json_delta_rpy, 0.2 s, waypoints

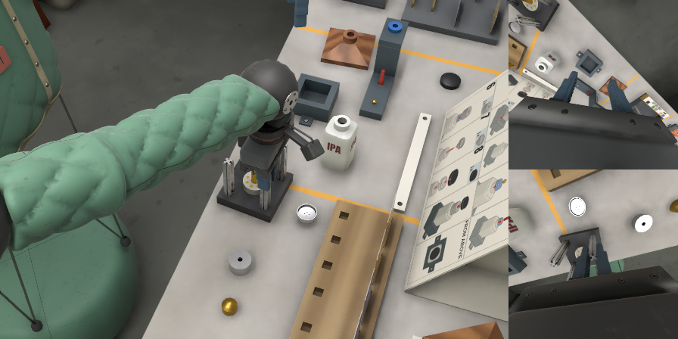R 675 -86 900, 1 0 -100, -10 -99 0, 13. L 643 185 1041, 0 0 -100, -44 90 0, 56. Camera 886 -811 1873, -19 59 -78, 95 31 0

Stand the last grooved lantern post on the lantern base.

{"right": {"position": {"x": -0.1, "y": -0.4, "z": -0.7}, "rotation": {"roll": -0.3, "pitch": 0.1, "yaw": 0.0}, "grip": 0.27}, "left": {"position": {"x": 0.0, "y": -0.4, "z": 0.0}}}
